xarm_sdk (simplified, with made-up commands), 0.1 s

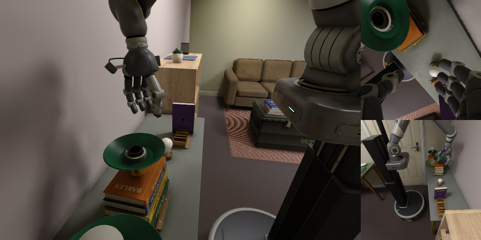R 565 43 289, -13 5 -99, 75 -65 -13, 69, tips 0 -47 176, 30 45 178, 0 45 178, -30 45 178. Base. Camera 385 532 510, 13 -88 -46, -99 -16 2
arm.set_servo_cartesian([564.6, 43.4, 288.6, -172.4, 2.7, 49.7])
arm.set_gripper_position(386)
arm.move_thumb(0.0, -47.3, 175.8)
arm.move_index(30.3, 45.4, 178.1)
arm.move_middle(0.0, 45.2, 178.3)
arm.move_ring(-30.3, 45.2, 178.2)
base.move(0.0, 0.0, 0.0)

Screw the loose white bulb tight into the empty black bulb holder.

arm.set_servo_cartesian([562.6, 21.0, 272.3, -170.9, -0.2, 68.2])
arm.set_gripper_position(388)
arm.move_thumb(0.0, -47.6, 175.8)
arm.move_index(30.3, 45.8, 178.2)
arm.move_middle(0.0, 45.6, 178.3)
arm.move_ring(-30.3, 45.5, 178.2)
